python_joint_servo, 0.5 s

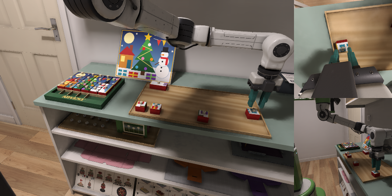R joints 22 67 82 69 -66 -89 85, 611 -489 72, 0 1 -100, -10 99 1, 30. Torso joints 455. Base. Camera -86 -238 467, 82 23 -52, 27 -96 0
arm.servo_j([0.377, 1.178, 1.434, 1.202, -1.157, -1.555, 1.481])
arm.gripper.move(0.030)
torso.move(0.455)
base.move(0.000, 0.000, 0.000)

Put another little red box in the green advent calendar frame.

arm.servo_j([0.374, 1.175, 1.435, 1.200, -1.155, -1.546, 1.501])
